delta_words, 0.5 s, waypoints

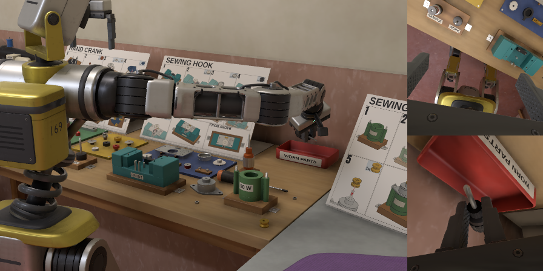R 313 522 1607, 11 79 61, -86 38 -34, 17. L -312 241 1577, 0 100 0, 95 0 -32, 110. Base. Camera 608, 0 31 95, 100 0 0

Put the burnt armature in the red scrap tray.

R right 10 down 16 away 4 tipaway 1 cw 6 tipleft 2 close 17 L right 0 B500500500
